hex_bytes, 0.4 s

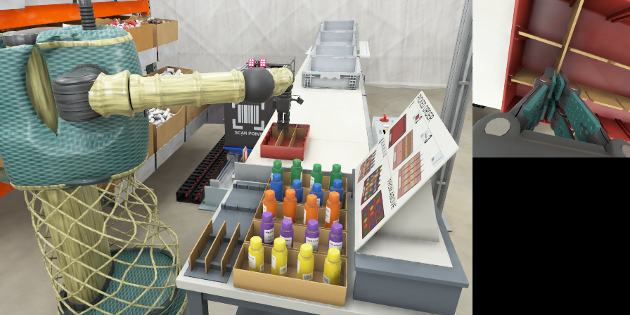R 200 576 1597, 0 100 0, -26 0 -97, 2. Base. Camera 631, -1 41 91, 100 2 0

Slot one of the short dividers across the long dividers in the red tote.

800800800800800800CDB800800800
